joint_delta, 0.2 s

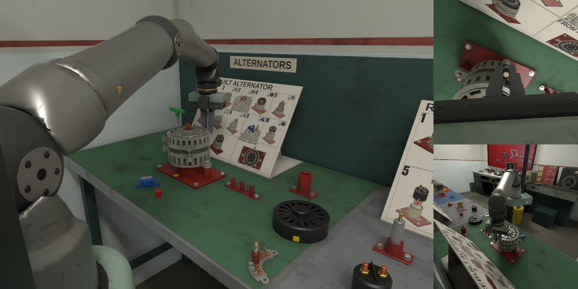R joints 32 68 2 35 -2 76 3, 656 -383 127, 0 0 -100, -56 -83 0, 10. Torso joints 546. Base. Camera -272 -118 404, 90 -29 -32, -31 -95 -1

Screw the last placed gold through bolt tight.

R493499473502526499665490 B500500500
